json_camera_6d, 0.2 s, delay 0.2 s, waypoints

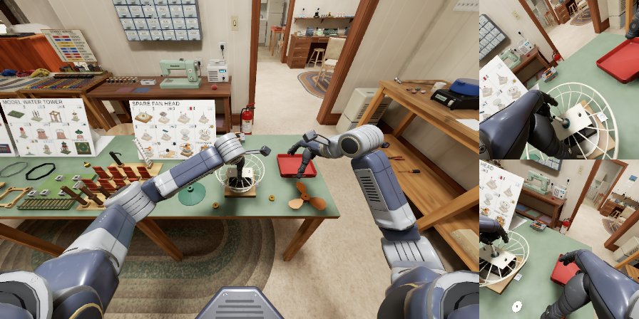R 206 13 594, -30 67 68, 0 -71 71, 96, tips 15 -12 123, 23 106 124, 6 106 125, -10 40 66, -21 39 60. L 0 37 655, 6 71 71, 0 71 -71, 62, tips 15 6 124, 15 -99 125, 6 -44 74, -10 -40 66, -21 -39 59. Base. Head 0 45. Camera 609, -1 -71 -71
{"right": {"position": [0.206, 0.013, 0.594], "rotation": [-0.953, -0.211, -0.215, -0.002, -0.709, 0.705], "gripper": 0.096, "thumb": [0.015, -0.012, 0.123], "index": [0.023, 0.106, 0.124], "middle": [0.006, 0.106, 0.125], "ring": [-0.010, 0.040, 0.066], "little": [-0.021, 0.039, 0.060]}, "left": {"position": [0.000, 0.037, 0.655], "rotation": [0.998, -0.042, -0.038, 0.002, 0.706, -0.708], "gripper": 0.062, "thumb": [0.015, 0.006, 0.124], "index": [0.015, -0.099, 0.125], "middle": [0.006, -0.044, 0.074], "ring": [-0.010, -0.040, 0.066], "little": [-0.021, -0.039, 0.059]}, "base": [0.000, 0.000, 0.000], "head": [0.001, 0.786]}

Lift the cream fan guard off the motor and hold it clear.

{"right": {"position": [0.207, 0.013, 0.594], "rotation": [-0.948, -0.220, -0.228, -0.004, -0.709, 0.705], "gripper": 0.096, "thumb": [0.015, -0.012, 0.123], "index": [0.023, 0.106, 0.124], "middle": [0.006, 0.106, 0.125], "ring": [-0.010, 0.040, 0.065], "little": [-0.021, 0.039, 0.060]}, "left": {"position": [0.000, 0.049, 0.667], "rotation": [0.998, -0.041, -0.038, 0.002, 0.706, -0.708], "gripper": 0.063, "thumb": [0.015, 0.007, 0.125], "index": [0.015, -0.100, 0.126], "middle": [0.006, -0.044, 0.073], "ring": [-0.010, -0.040, 0.065], "little": [-0.021, -0.039, 0.059]}, "base": [0.000, 0.000, 0.000], "head": [-0.001, 0.786]}
